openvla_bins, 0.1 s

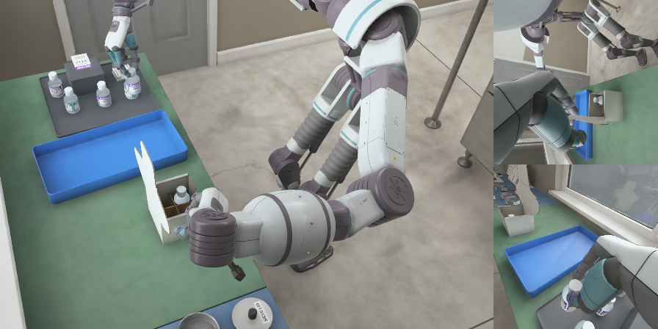R -385 -316 1731, 24 79 57, -51 60 -62, 9, tips 21 37 153, 23 79 155, 9 54 83. L -132 123 1156, -60 27 75, -41 70 -59, 20, tips 22 -30 153, 23 -86 155, 9 -54 93. Base. Camera 1234, 5 -68 -73

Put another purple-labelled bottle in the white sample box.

132 126 115 128 128 127 0 128 128 128 128 128 128 128 128 128 128 128 128 128 128 128 43 128 128 128 128 128 128 128 128 128 128 128 128
